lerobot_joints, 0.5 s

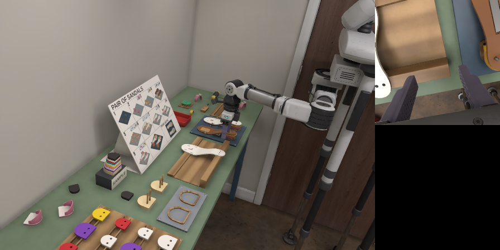R joints -92 96 90 114 -95 -88 -21, 608 259 86, 0 0 -100, 0 -100 0, 58. Torso joints 602. Base. Camera 373 1486 761, 29 -83 -47, -92 -38 11
{"j1.pos": -92.4, "j2.pos": 95.7, "j3.pos": 89.7, "j4.pos": 114.1, "j5.pos": -95.5, "j6.pos": -87.9, "j7.pos": -21.5, "grip.pos": 52, "t1.pos": 602.3, "forward.pos": 0.0, "left.pos": 0.0, "turn_left.pos": 0.0}

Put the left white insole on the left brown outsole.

{"j1.pos": -95.0, "j2.pos": 95.4, "j3.pos": 90.6, "j4.pos": 100.7, "j5.pos": -95.3, "j6.pos": -88.1, "j7.pos": -5.5, "grip.pos": 52, "t1.pos": 600.1, "forward.pos": 0.0, "left.pos": 0.0, "turn_left.pos": 0.0}
